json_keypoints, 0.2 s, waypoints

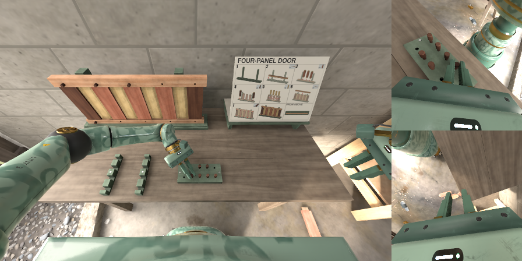R 286 -438 248, 0 0 -100, 98 -19 0, 24. L 351 19 44, -63 -52 -58, -64 77 0, 11. Base. Head 0 51. Camera 143 0 605, 62 0 -78, 0 -100 0
{"right": {"points": [285.4, -438.2, 367.8, 264.1, -433.7, 247.7, 307.3, -441.9, 247.8]}, "left": {"points": [425.7, 82.2, 113.9, 340.6, 31.4, 44.5, 360.5, 7.6, 44.5]}, "base": [0.0, 0.0, 0.000], "head": [-0.001, 0.898]}

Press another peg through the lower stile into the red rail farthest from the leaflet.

{"right": {"points": [285.3, -438.1, 367.8, 264.0, -433.6, 247.8, 307.2, -441.8, 247.9]}, "left": {"points": [437.0, 98.9, 144.0, 356.6, 43.4, 73.7, 369.6, 28.2, 73.6]}, "base": [-0.2, -0.3, 0.000], "head": [-0.004, 0.896]}
